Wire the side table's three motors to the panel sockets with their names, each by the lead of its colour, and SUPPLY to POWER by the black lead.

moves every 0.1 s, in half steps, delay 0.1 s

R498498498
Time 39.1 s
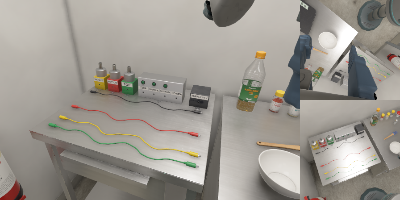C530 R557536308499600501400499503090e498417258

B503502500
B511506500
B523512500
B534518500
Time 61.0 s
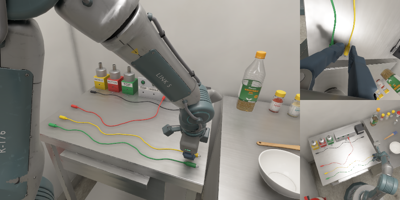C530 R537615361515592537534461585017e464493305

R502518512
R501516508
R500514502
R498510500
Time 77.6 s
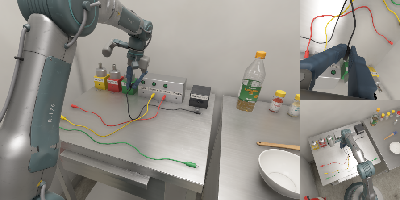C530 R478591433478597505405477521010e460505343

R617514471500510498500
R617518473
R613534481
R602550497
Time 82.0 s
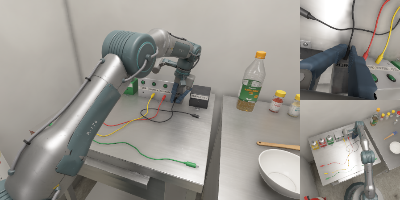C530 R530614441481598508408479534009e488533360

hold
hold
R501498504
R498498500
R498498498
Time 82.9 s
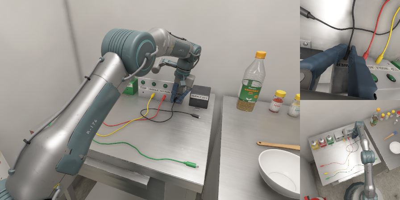C530 R530614441481598509408479534009e488531360

R496498497
R495498495
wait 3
R495498495500500500510
R496498497500500500507
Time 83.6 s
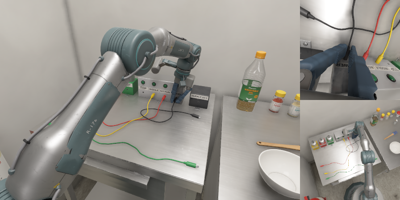C530 R530614441481598510408479534009e487531359

hold
hold
hold
hold
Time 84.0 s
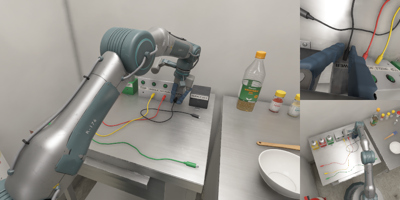C530 R530614441481598509408479534016e487531359

R498496498
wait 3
R497476490
R490454485
R461442481500494500500
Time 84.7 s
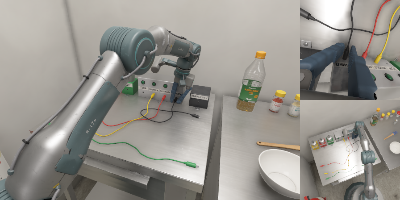C530 R530611440481598509408479534016e487530359

R427450483498486502500
R398470489496474502500
R382488493497462504500
R374498496497454506500
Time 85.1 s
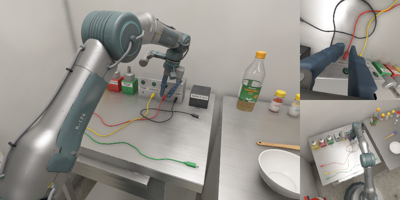C530 R514604437479598506405479522016e479521355

R374498494495452509500
R374498494495450507500
R374498496495450507500
R374496496495450509500
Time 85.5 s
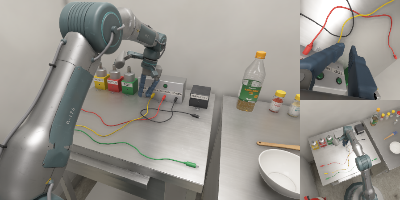C530 R488604437475597495404475488016e468517356

R376498494495452509500
R376500494497452506500
R376498496497452506500
R376498496495450509500
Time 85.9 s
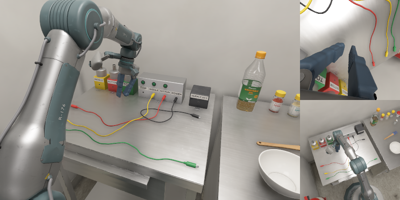C530 R465604437474595485413470460016e457516359

R376498496495450509500
R376498496497452506500
R378498495497452506500
R378500495495456507500
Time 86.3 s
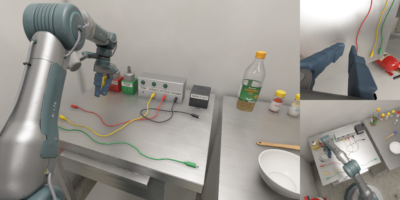C530 R436604437479594472438465430016e445518363

R385506497495460507500
R404524492499472506500
R430542489501486504500
R462546487500496502500
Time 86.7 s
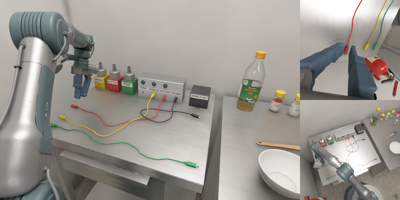C530 R414608436483592465459461417016e433522367

R485536490
R499520492
R501506496
R502500498
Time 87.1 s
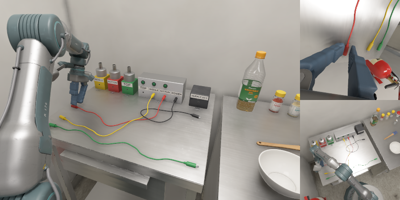C530 R410615435483592465460461417016e431524368

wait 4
R504498498
hold
R504498498
hold
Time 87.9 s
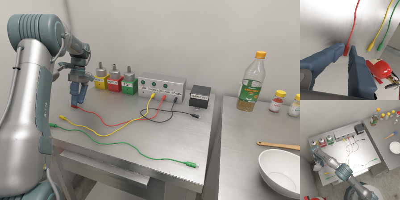C530 R411615435483592465460461417016e431524368

hold
R498504496500498500500
R495510493500496500497
R495516491500496500500
R497516492
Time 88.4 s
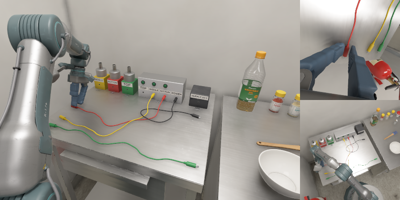C530 R410616434484592465461461417016e430524369

R499514494
R499510494
R499506496
hold
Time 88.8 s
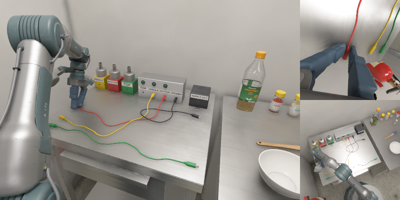C530 R410620434484592465461461416013e430524369

hold
R499500496498500500487
hold
hold
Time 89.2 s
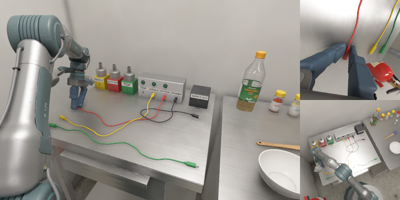C530 R410620434484592465461461416013e430524369

hold
hold
hold
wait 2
R508482503500502500500
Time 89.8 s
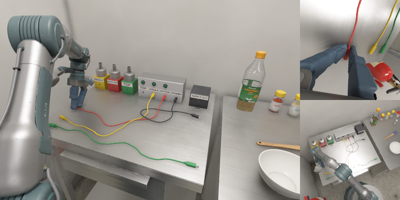C530 R410620434484592464461461417010e430525369

R518466512502506500500
R529456522502524498500
R534462528503544496500
R536476530503554496500
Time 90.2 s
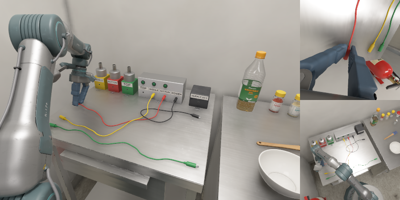C530 R412615436482592466455462419010e432524368

R536486530505556495500
R536494532505556495500
R536498532505556493500
R536500532505554493500
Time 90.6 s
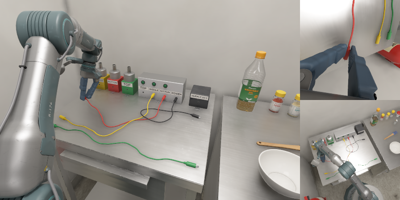C530 R419611442475594476429465439010e438522367

R538498531505554493500
R538496531505556495500
R538498531505556495500
R536500532505556493500
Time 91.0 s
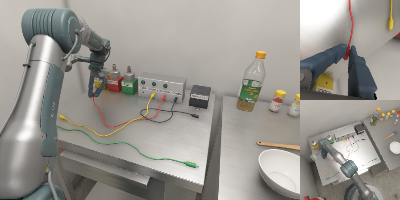C530 R427612449472595488409470472010e442520366

R536500532505556493500
R537500534505554493500
R535502538505552493500
R531506540505540495500
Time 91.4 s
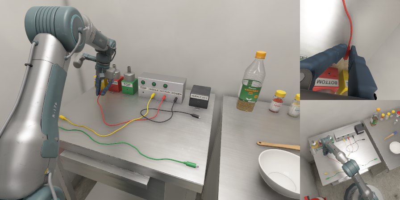C530 R436612457474597503405474515010e445519365

R527508539504524498500
R518506534502510498500
R512500529
R507498521
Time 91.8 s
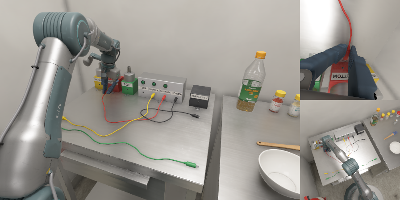C530 R442614465478597510409476534010e447523368

R506496513502500500500
R503498508
hold
R500498500
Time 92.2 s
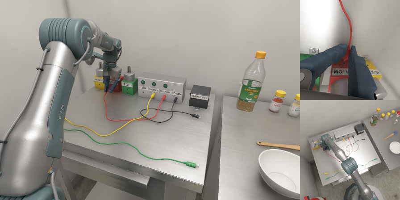C530 R443614469478597511409476534010e447526371

hold
hold
R500496498
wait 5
R498498498
hold
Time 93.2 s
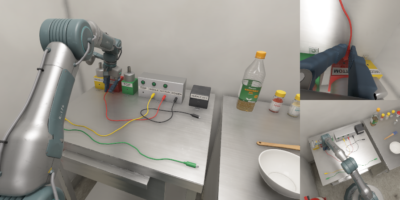C530 R443614469478597511409476534010e447527371

hold
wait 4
R502496502
R503496508
R505496511
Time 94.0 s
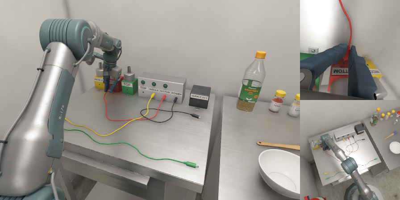C530 R443614470478597511409476534010e447527371

R505498511
R505496511
R503496510
R504496512
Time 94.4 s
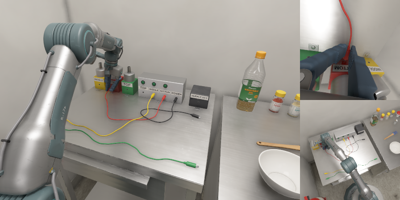C530 R444614472478597510409476534010e448530373

R504496512
R504496512
R503496508
R503496506
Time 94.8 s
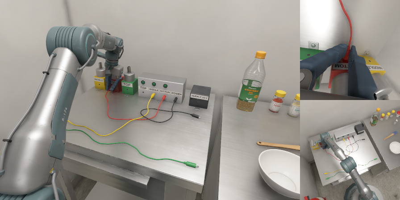C530 R445614474478597510409476534009e448532375

hold
hold
R500496502
R500498498
R499498496
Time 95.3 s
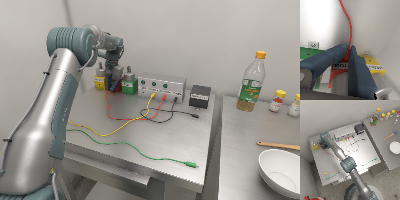C530 R445614474478597510409476534009e448532375

R499498494
hold
hold
hold
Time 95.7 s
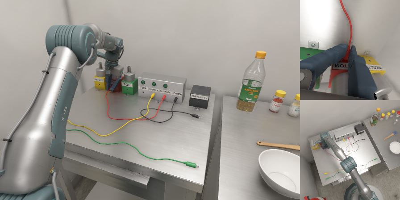C530 R445614474478597511409476534009e448531374

R498498496500500500510
R498498498500500500507
hold
hold
hold
